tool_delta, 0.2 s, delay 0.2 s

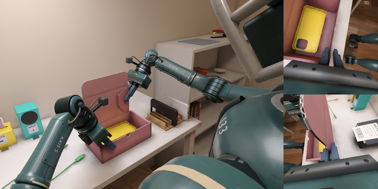R -75 341 716, -54 69 -48, -69 -3 72, 6. L -117 420 515, 39 86 31, 63 -1 -77, 16. Base. Camera 485, -1 42 91, 100 2 0

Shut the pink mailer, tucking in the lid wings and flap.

R499500501500500500499 L505483439504502494495 B500500500
